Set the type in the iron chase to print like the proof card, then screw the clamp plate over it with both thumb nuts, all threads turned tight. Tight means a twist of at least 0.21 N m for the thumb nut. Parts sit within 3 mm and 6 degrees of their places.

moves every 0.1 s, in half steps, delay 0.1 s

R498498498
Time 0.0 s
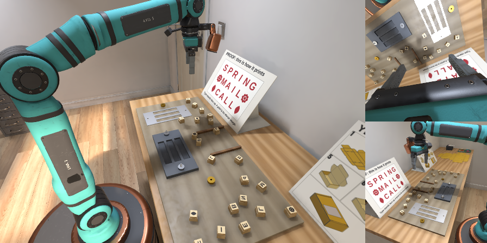C536 R507577453500600500490500600110

E504490
E514465
E529431
E543398
E552377
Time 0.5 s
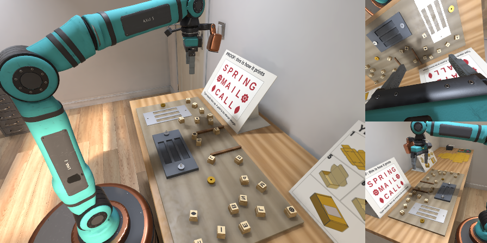C536 R507577453500600500490500600110

E553373
E547388
E533420
hold
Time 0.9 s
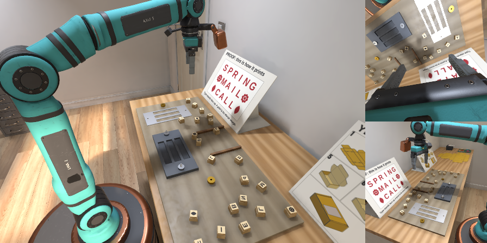C536 R507577453500600500490500600110

hold
hold
hold
hold
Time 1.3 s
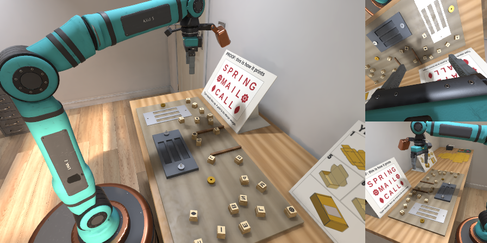C536 R507577453500600500490500600110

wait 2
E499510
E497533
E494566
E491601
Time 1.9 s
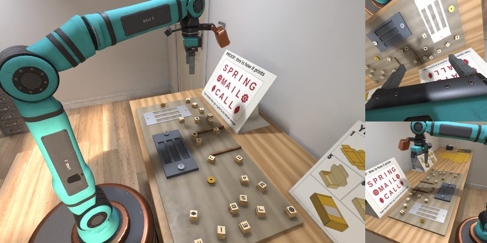C536 R507577453500600500490500600110

E489629
E488644
E488645
E489629
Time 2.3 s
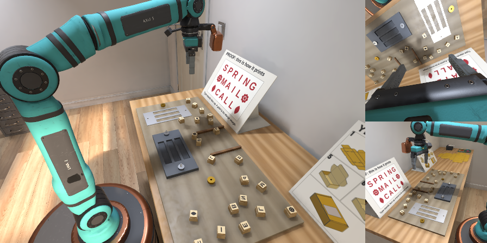C536 R507577453500600500490500600110

E491601
E494563
hold
hold
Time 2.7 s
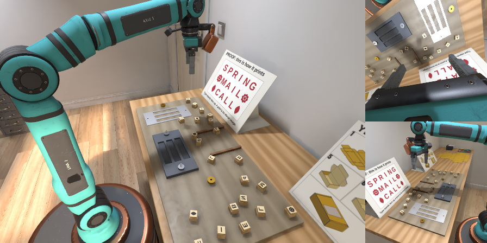C536 R507577453500600500490500600110

hold
hold
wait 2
R502512504500500500487
R509532511500498500460
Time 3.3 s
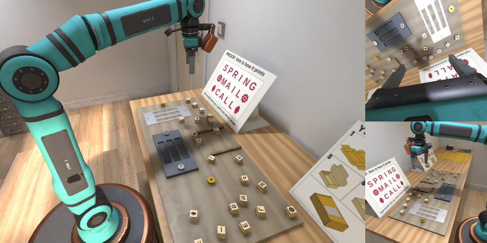C536 R507577453500600500490500600110

R522572526500496500460
R534608540500492500460
R543640553500490500463
R548658560502490500500
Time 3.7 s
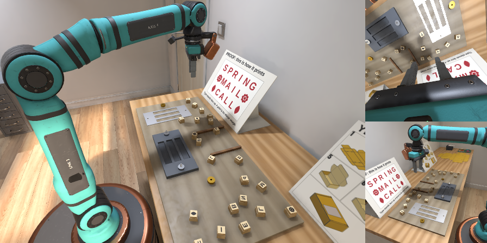C536 R511588457500600500488500599034

R549666561502490498500
R550670562502490498500
R544666555
R539656547500492498500
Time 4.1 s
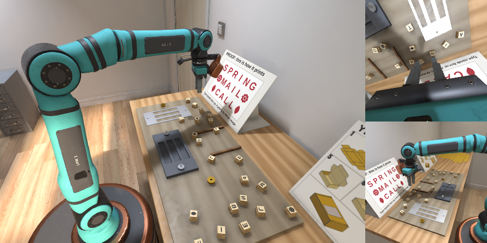C536 R518614467500600500483500598029

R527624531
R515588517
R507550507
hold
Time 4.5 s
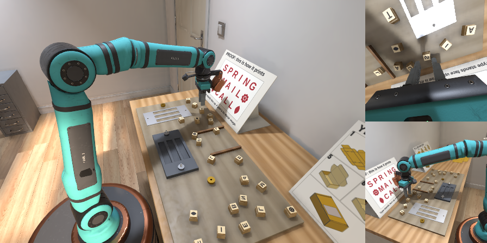C536 R523633472500600500480500598029

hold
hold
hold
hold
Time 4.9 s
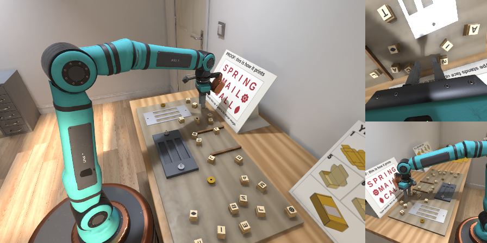C536 R523635473500600500480500598029

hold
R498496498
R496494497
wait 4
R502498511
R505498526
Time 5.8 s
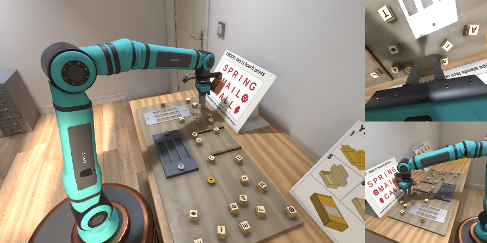C536 R523635473500600500480500598029

R509500547500502500500
R512500562
R512500562
R511498555502502500500
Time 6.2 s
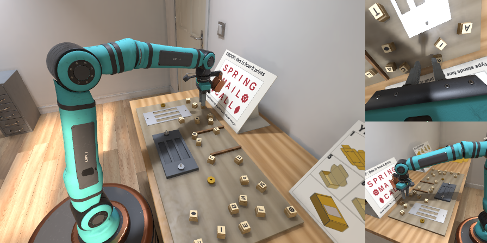C536 R524635478500600500480500598029

R507498536
hold
hold
hold
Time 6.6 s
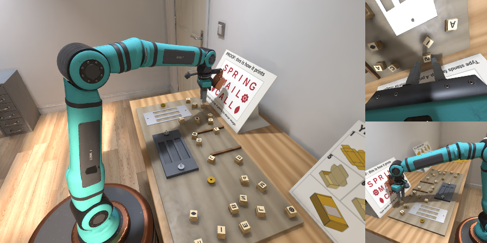C536 R526635485500600500481500598029

hold
R498506500
R498516500
R498528500
R498534498
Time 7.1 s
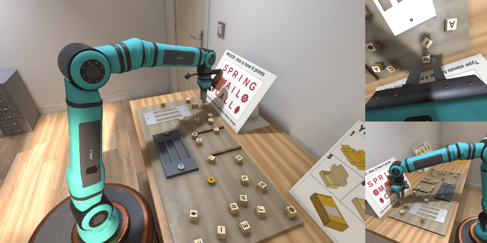C536 R526636486500600500481500598029

R498530498
R498524498
hold
hold
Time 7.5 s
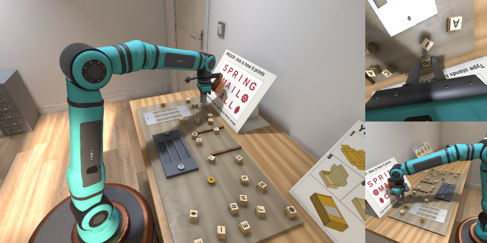C536 R526641486500600500481500598029

hold
hold
R498498498500500500486
hold
hold
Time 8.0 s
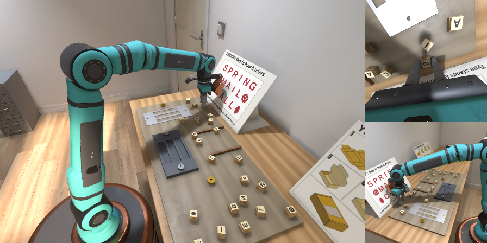C536 R526642486500600500481500598027

hold
hold
R498498498500500500494
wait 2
R498484498
R498470498
R497446495
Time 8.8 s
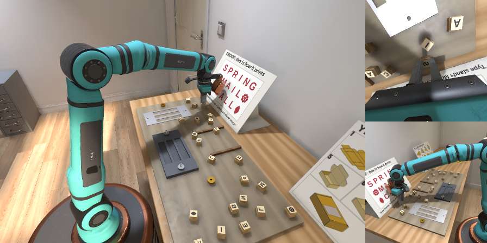C536 R526641486500600500481500598019

R496430489500504500500
R491428470500512500500
R486438446500522500500
R477458411500538500500
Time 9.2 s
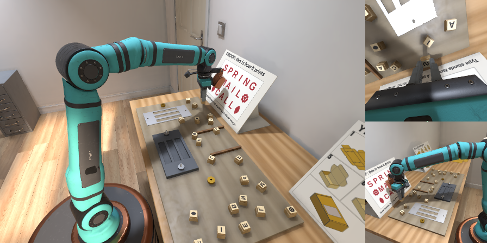C536 R525632484500600500484500599019

R469474376500550500500
R461488343500564500500
R455494323500574500500
R451496308498580500500
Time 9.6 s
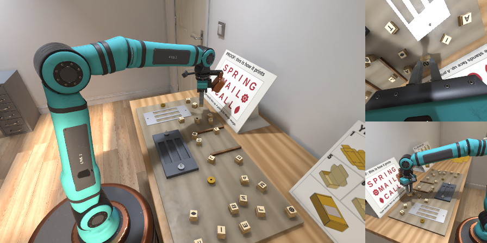C536 R521628466500600501510499599019

R449498303498582500500
R449498300498584501500
R449498301497584499500
R448500299497584499500
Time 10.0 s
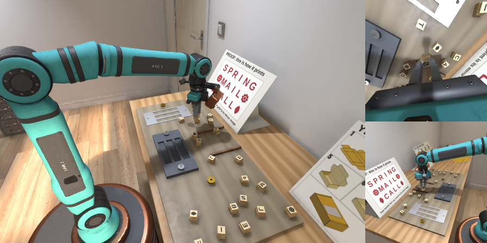C536 R514628437500600501551499586019

R450500303497582499500
R452506313497578500500
R456510328497572500500
R463516358497560500500
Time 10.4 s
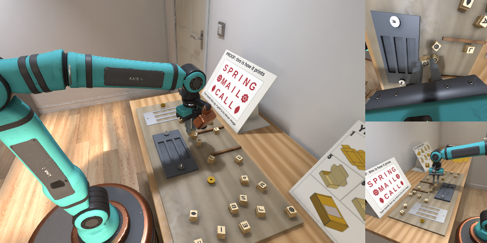C536 R507629408501600501582499557019

R472518388497548501500
R480516426497532501500
R489514456
hold
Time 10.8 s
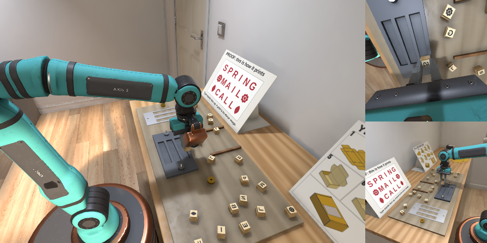C536 R502632391500600501594499535019

R497504490
hold
hold
hold
hold
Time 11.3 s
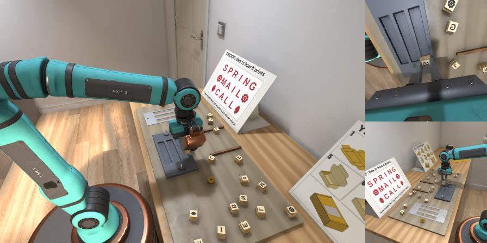C536 R502633389500600500594500533019

hold
R497498501
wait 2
R497506501
R496512499
R496524499
R496528499
R498530499
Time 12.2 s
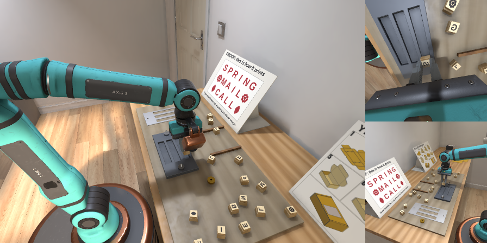C536 R502634389500600500594500533019

R498528499
R498522499
R499518497
hold
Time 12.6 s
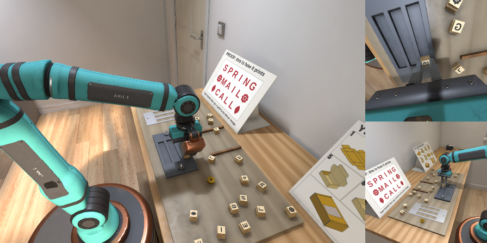C536 R502639389500600500594500533019

R498506499
hold
hold
hold
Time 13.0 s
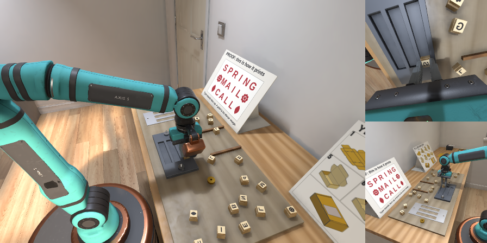C536 R502640389500600500594500533019

R498500499
R498500499500500500515
R498500499500500500507
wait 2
R498494499
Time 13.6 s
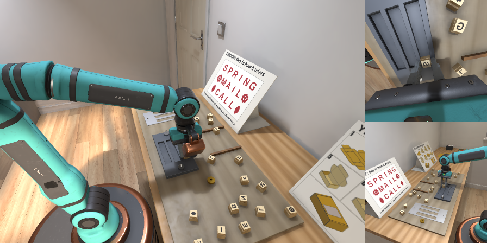C536 R502641389500600500594500533026

R498484499
R503470497500502500500
R513456492
R540452476500508500503
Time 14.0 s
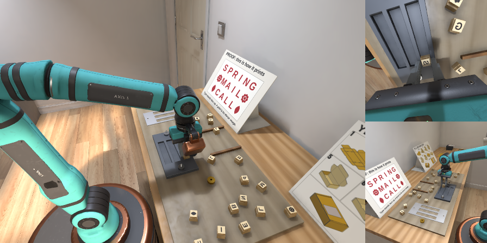C536 R502638389500600500594500533026

R579460455500512500500
R618474432500520500500
R648486417500524500500
R665496407500526500500
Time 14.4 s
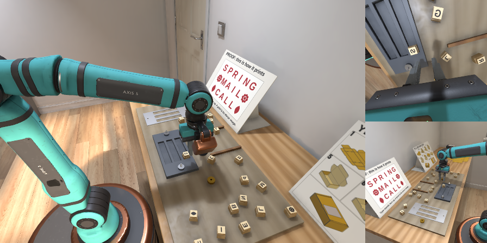C536 R514633382500600500596500527029

R671502400500528500500
R665508401498526500500
R651512410498524498500
R617512430498520498500
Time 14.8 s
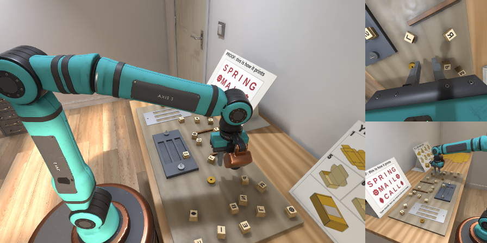C536 R539633368499600501599501513029

R578510453
R543506474
hold
hold
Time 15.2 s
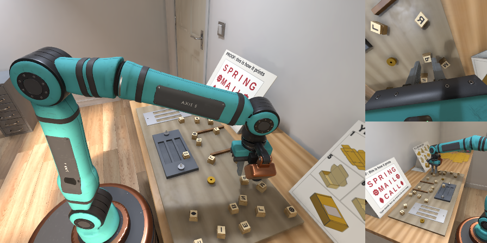C536 R552635360500600500600500506029

hold
hold
R498508502
R498516502500502500500
R498528502
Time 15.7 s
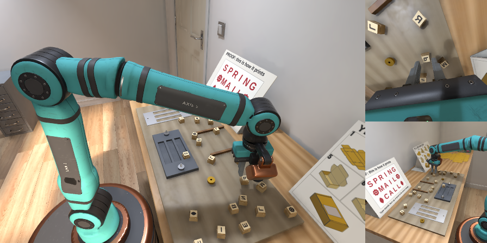C536 R552636360500600500600500506029

R498534500
R498532500
R498524500
R498514500
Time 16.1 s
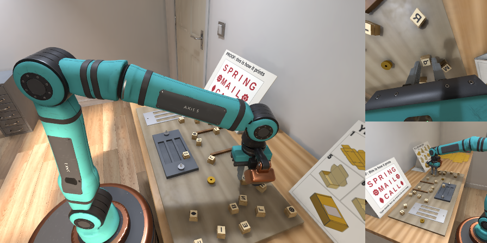C536 R552641360500600500600500505029

hold
hold
hold
R498498500500500500486
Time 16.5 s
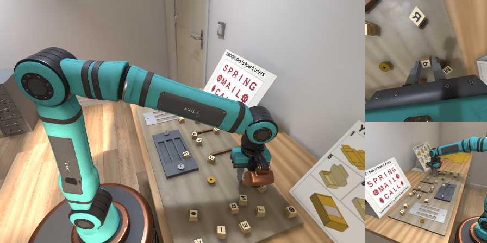C536 R552642360500600500600500505029

hold
hold
hold
R498498502500500500494
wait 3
R498486500
R498470500
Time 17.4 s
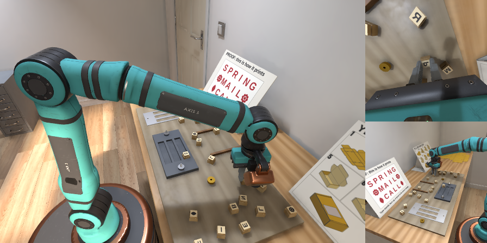C536 R552642360500600500600500505019

R498446500500498500500
R496430502500494500500
R490428505500484500500
R481438511500470500500
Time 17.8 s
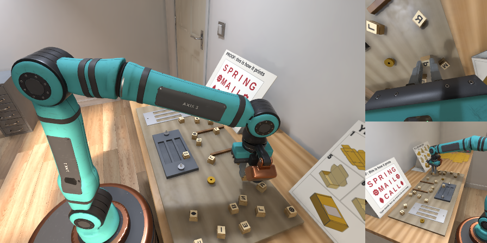C536 R552635360500600500600500507019

R471460518500450500500
R461476526500430500500
R447490533500406500500
R437496541500386500500
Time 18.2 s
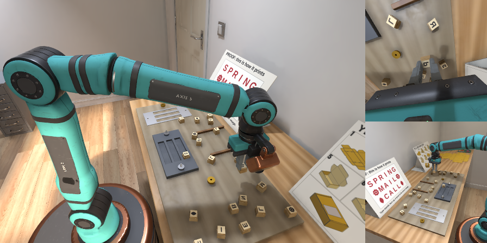C536 R548629363500600500595500532019

R427496546501370498500
R423498549501360498500
R420498552501354498500
R419498552500352500500
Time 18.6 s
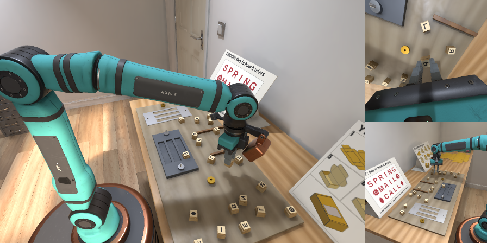C536 R538629370500600500554500584019

R418498554501350502500
R417498551501350502500
R418498551502348502500
R418498551502348500500
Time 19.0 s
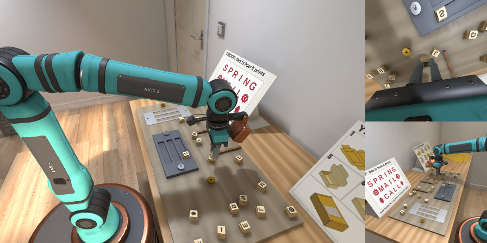C536 R526629378500600500479500598019

R418496551502348501500
R418498552500350500500
R421498551500354500500
R424500549501362502500
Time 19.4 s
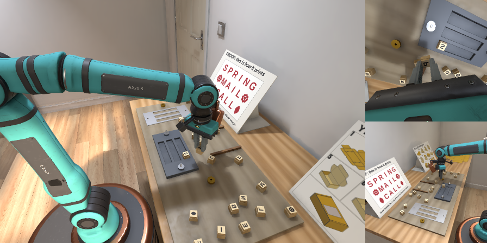C536 R513629386500600500415500553019

R432504543501376502500
R442510536501394502500
R455514529502416500500
R465518521502436500500
